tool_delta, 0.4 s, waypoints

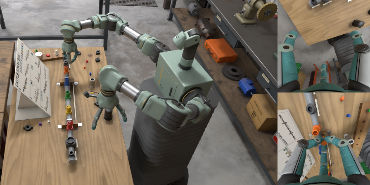R -288 1122 1356, 1 100 -1, 89 -1 -45, 5, tips 0 -9 146, 9 5 146, -10 6 146. L -22 941 783, 0 100 0, -39 0 92, 142, tips 0 82 147, 71 -41 147, -71 -41 147. Base. Camera 2154, 9 70 71, 99 -13 0

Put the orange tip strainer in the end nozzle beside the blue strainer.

R487470517501500500495t500506498i490496495m510495494 L500500500500500500500 B500500500
